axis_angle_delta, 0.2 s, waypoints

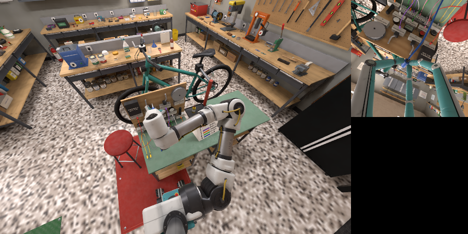R 490 -22 607, 78 1 -63, -1 100 0, 7, tips 0 -21 198, 4 2 200, -4 1 200. Base. Camera 11 -26 1165, 57 -17 -80, -30 -95 -1

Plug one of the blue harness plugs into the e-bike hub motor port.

position: 0.4 -3.9 -0.2; rotation: 0.10 0.99 -0.01 2.2; gripper: 2.4; thumb: 0.0 1.8 -0.5; index: -2.6 -1.5 -1.4; middle: 2.6 -1.4 -1.4
base: 0.0 0.0 0.0
